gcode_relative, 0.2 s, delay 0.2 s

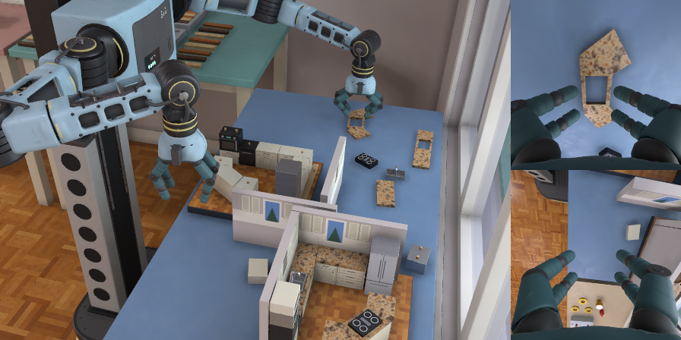R 327 -350 227, 0 0 -100, 99 16 0, 56, tips 19 -36 131, 19 36 131, -19 36 131, -19 -36 131. L 565 351 31, -1 0 -100, 100 9 -1, 41, tips 19 28 113, 19 -28 113, -19 -29 113, -19 29 113. Base. Camera 698 -1136 894, -23 78 -59, 96 28 0

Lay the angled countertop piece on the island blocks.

T1 G91 G1 X0.0 Y0.0 Z0.0 A0.0 B0.0 C0.0 S56.1
T2 G91 G1 X0.0 Y0.0 Z0.0 A0.0 B0.0 C0.0 S40.1
